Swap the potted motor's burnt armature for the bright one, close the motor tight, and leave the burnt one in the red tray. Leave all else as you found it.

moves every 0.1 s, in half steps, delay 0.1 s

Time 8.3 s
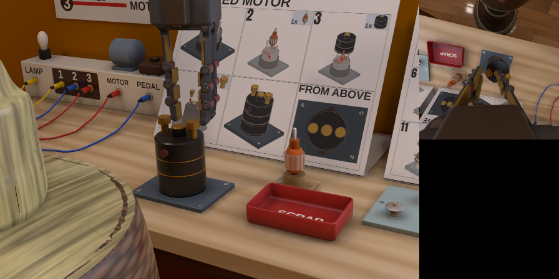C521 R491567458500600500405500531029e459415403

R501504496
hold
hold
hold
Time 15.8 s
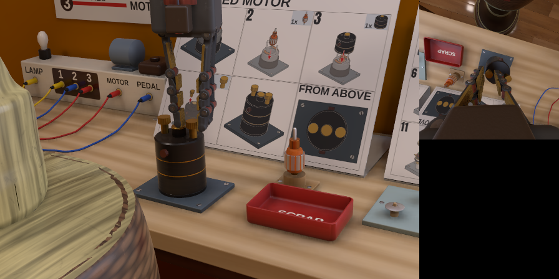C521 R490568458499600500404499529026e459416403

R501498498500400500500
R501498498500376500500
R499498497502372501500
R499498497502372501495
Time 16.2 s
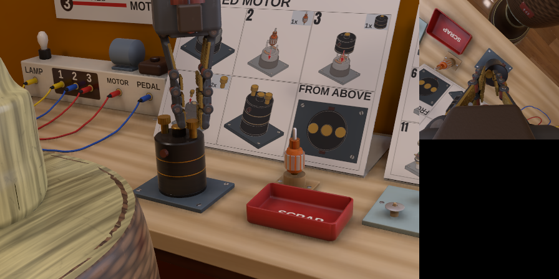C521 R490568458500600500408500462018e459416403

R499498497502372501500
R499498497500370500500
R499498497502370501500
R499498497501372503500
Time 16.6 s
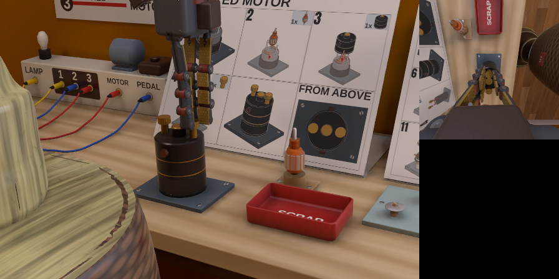C521 R491568458500600500461500408018e458416403

R499498497499372502500
R498498496500372500500
R498498496500370500500
R498498496499370502500
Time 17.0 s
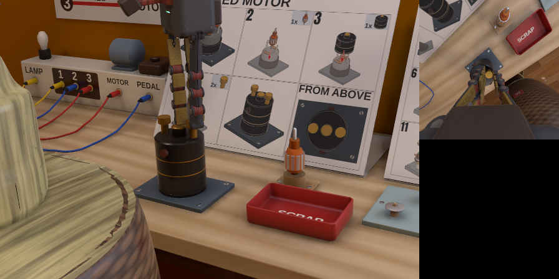C521 R491568458500600500557500418018e458416403

R498498496499372502500
R499498494499372502500
R499498494501372503500
R499498494501370503500
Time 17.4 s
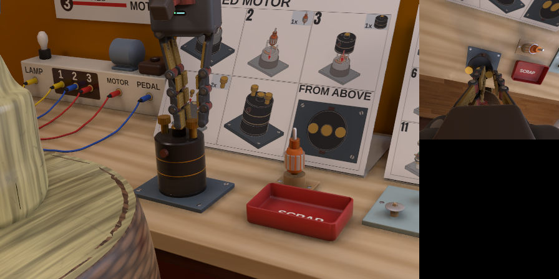C521 R490568458500600500600500494018e458416403

R499498494499370502500
R499498494500370500500
R499498494500372500500
R501498496500372500500
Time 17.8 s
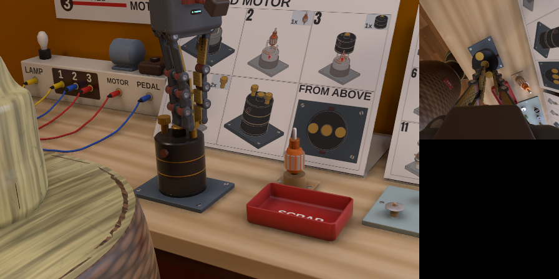C521 R490568458500600500567500574018e458416403

R501498496500372500500
R501498496500372500500
R501498496500370500500
R501498496500370500500
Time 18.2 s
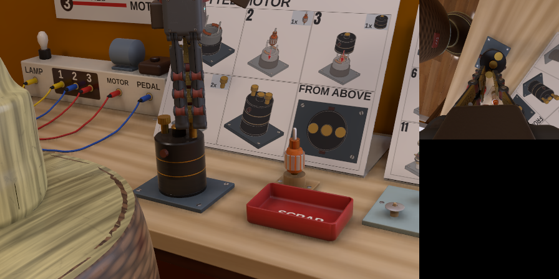C521 R490568458500600500484500599018e458416403

R501498496499380502510
R501498496499428502508
R501498496500478500500
hold
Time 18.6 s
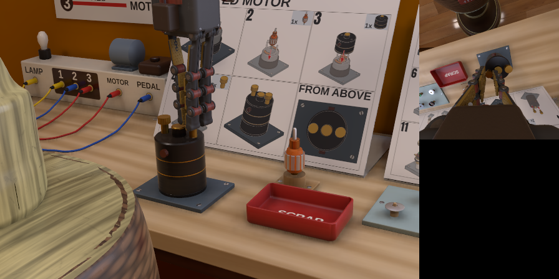C521 R490568458500600500428500569018e458416403

hold
hold
hold
hold
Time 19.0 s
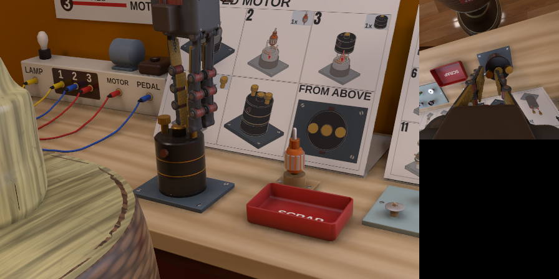C521 R490568458500600500428500570026e458416403

hold
R501496498500550500500
R501496498500600500500
R502498497500628500500
R501498496500630500500
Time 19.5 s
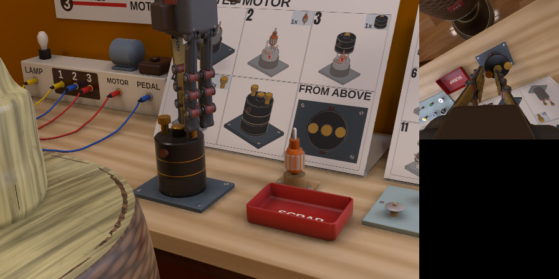C521 R490568458500600500464500593026e458416403

R499498497500630500500
R499496497500628500500
R499496497498628499500
R502496497498628499500
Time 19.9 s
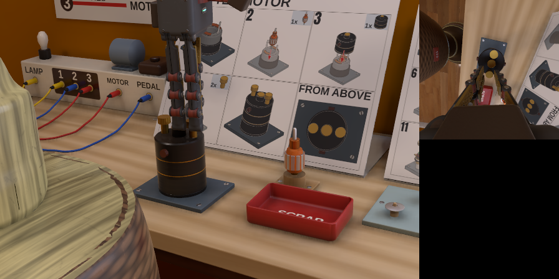C521 R490568458499600500541500591026e458416403

R501498498498628499500
R501498498501628498500
R499498497501628498500
R501496496500630500500
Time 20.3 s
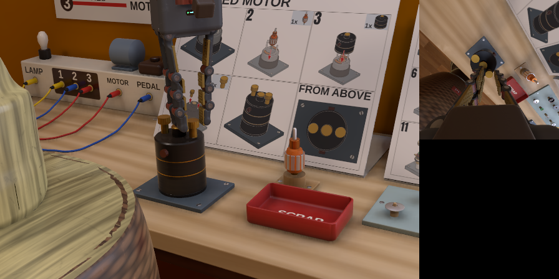C521 R490568458500600500597500525026e458416403

R501496496500630500500
R501496498500628500500
R499498497500628500500
R499498497500628500500
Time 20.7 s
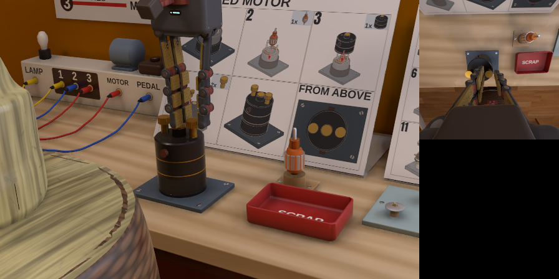C521 R490568458500600500580500440026e458416402

R501498496500630500500
R501496498500628500500
R501496498500628500500
R501496498500628500500
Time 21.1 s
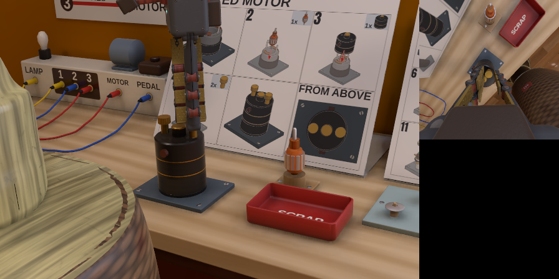C521 R490568458500600500492500400026e458416402

R501498496498630499500
R501498496498630499500
R499498497500628500500
R499496497501628498500
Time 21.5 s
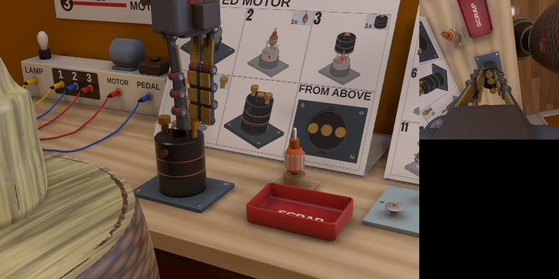C521 R490568458500600500417500444026e458416403

R499496497500628500500
R499498497500620500488
R501498498500574500500
R501498498500514500500
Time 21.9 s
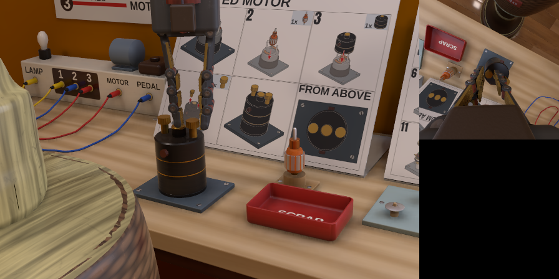C521 R490568458499600500402499517026e458416402

R501496498500446500500
R501496496500400500500
R501496496500378500500
R501496496502372501500
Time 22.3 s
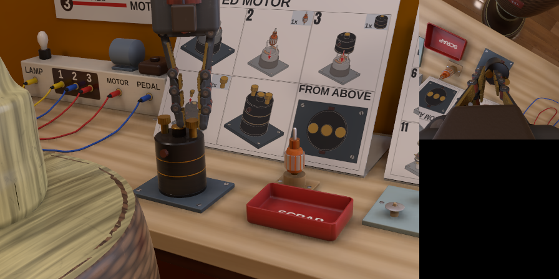C521 R490568458500600500400500494019e458416403

R501496496502372501500
R501496496502370501495
R499496497500370500500
R499496497500372500500
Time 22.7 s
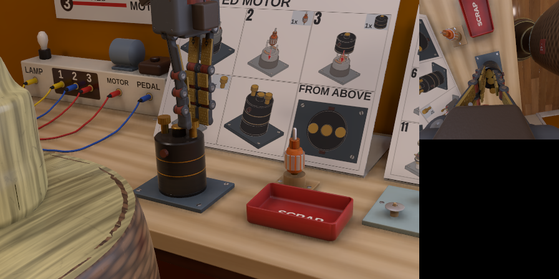C521 R490568458500600500451500413018e458416402

R499496497500372500500
R499496497501372503500
R499496497501370503500
R499496497499370502500
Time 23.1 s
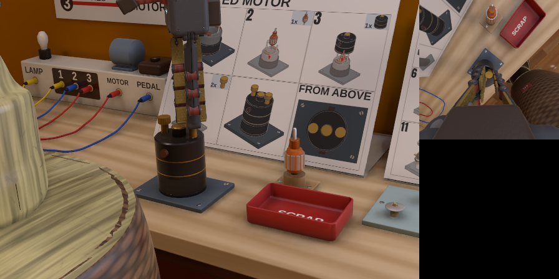C521 R490568458500600500537500407018e458416402

R499496497500372500500
R501496496502372501500
R501496496502372501500
R501496496500370500500
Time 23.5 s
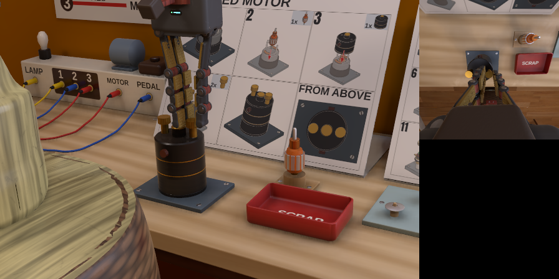C521 R491568458500600500596500472018e458416402

R499496494500370500500
R499496494500372500500
R499496494500372500500
R501496496500372500500
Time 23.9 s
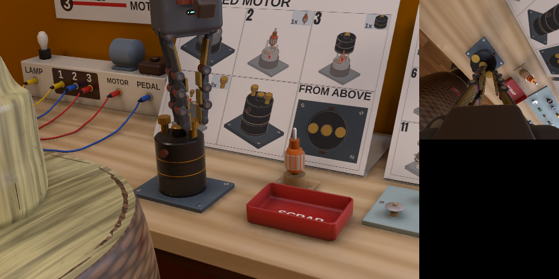C521 R490568458500600500588500548018e458416402

R501496496500370500500
R501496496500370500500
R501496496500372500500
R501496496500372500500
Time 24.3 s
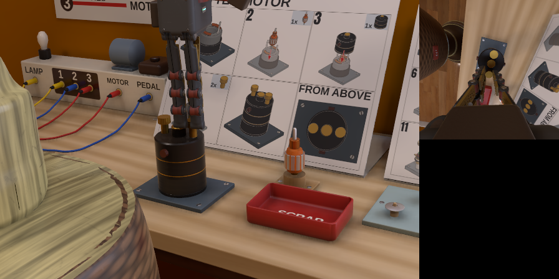C521 R490568458500600500506500600018e458416402

R501496496500372500500
R501496496500380500510
R501498496499426502508
R501498496499476502500
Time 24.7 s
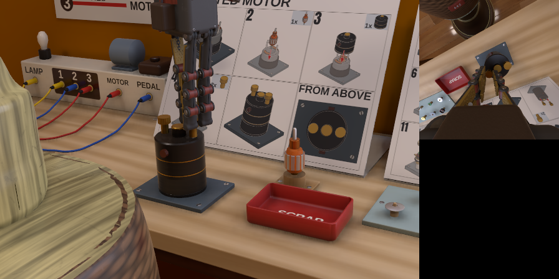C521 R490568458500600500436500577018e458416402

R501498496500504500500
hold
R501496498
hold
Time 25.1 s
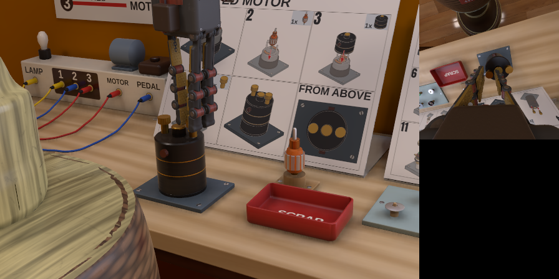C521 R490568458500600500429500570026e458416402

hold
hold
hold
R501496496500548500500
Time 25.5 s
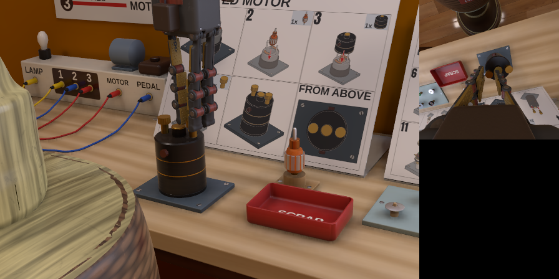C521 R490568458500600500429500570026e458416402

R501496496500598500500
R501496498500628500500
R501498498500630500500
R501498498500628500500
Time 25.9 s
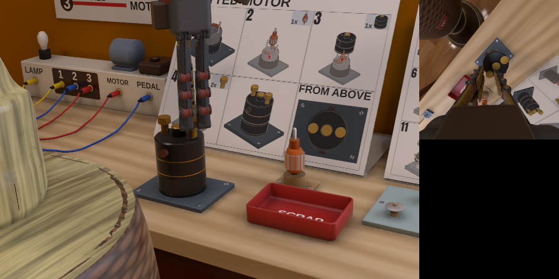C521 R490568458500600500486500599026e458416402

R499498497500628500500
R499496497498628499500
R499496497498628499500
R501496498498628499500
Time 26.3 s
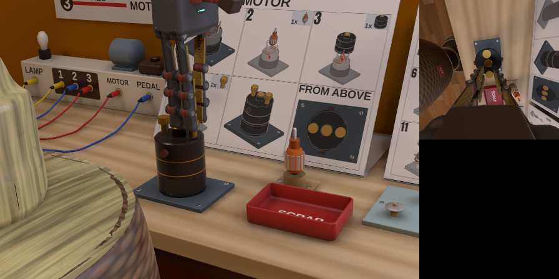C521 R490568458500600500576500565026e458416402

R502498497500630500500
R502498497500630500500
R501498496500630500500
R499496497498628499500
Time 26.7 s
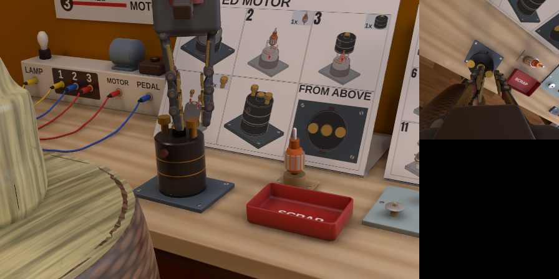C521 R490568458499600500598501480026e458416402

R499496497498628499500
R501496498500628500500
R501498498501628498500
R501498496500628500500
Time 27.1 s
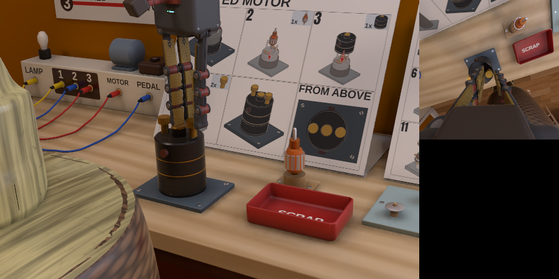C521 R491568458500600500546500411026e458416402

R499498497500628500500
R499496497500630500500
R501496498498630499500
R499496497498628499500
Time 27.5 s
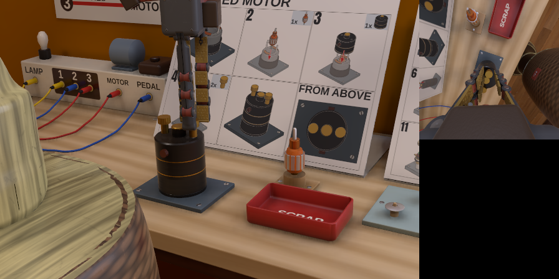C521 R490568458500600500459500409026e458416402

R499498497500628500500
R499498497501628498500
R502498497500630500500
R502496497500628500500
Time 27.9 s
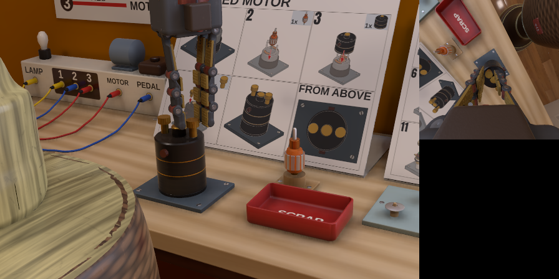C521 R490568458500600500407500464026e458416402

R501496498500620500488
R499496497498572499500
R499498497500514500500
R499498497500448500500
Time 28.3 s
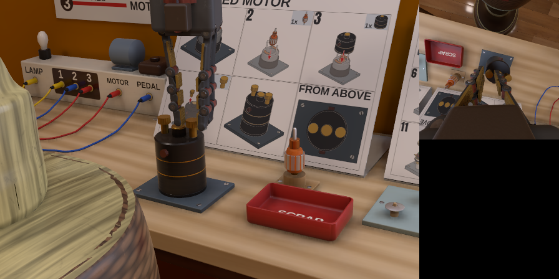C521 R490568458500600500403500526023e458416402

R499498497502402501500
R502496497502376501500
R502496497502370501500
R499496497500370500495
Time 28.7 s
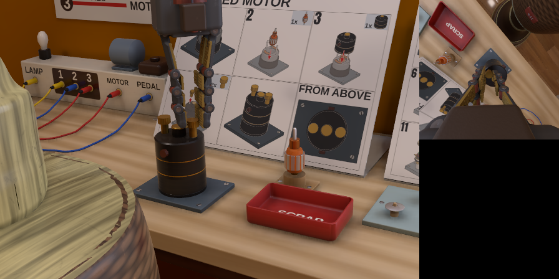C521 R490568458500600500412500452018e458416402

R499496497500372500500
R499496497502372501500
R499496497502372501500
R499496497501370503500
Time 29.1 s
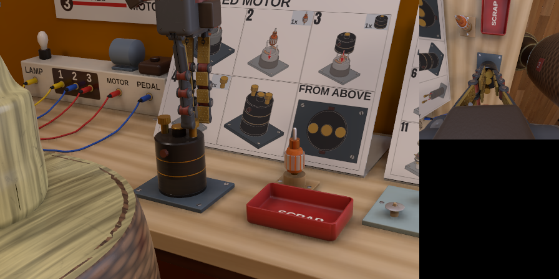C521 R490568458500600500482500402018e458416402

R499496497501370503500
R499496497501372503500
R499496497500372500500
R498496496500372500500
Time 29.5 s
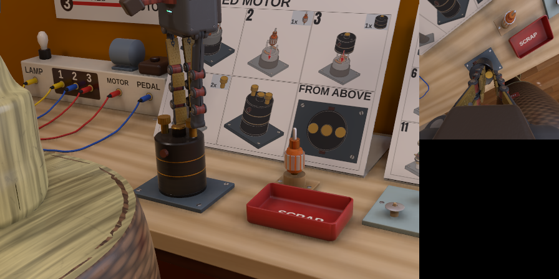C521 R491568458500600500566500425018e458416402

R499496494502370501500
R499496494501372503500
R499496494499372502500
R499496494500372500500
